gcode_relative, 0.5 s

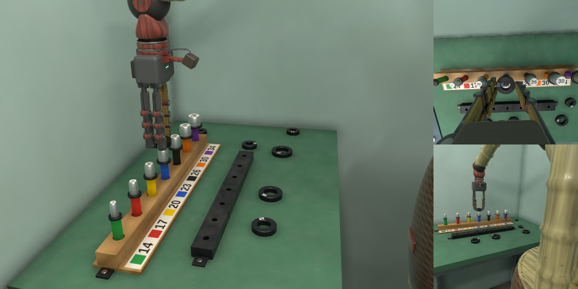R 752 43 945, 1 0 -100, 0 -100 0, 45. Camera 419 789 1268, 24 -88 -40, -97 -25 -3

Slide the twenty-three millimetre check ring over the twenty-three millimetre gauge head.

G91 G1 X0.9 Y-1.0 Z-15.9 A0.2 B4.2 C0.0 S39.6
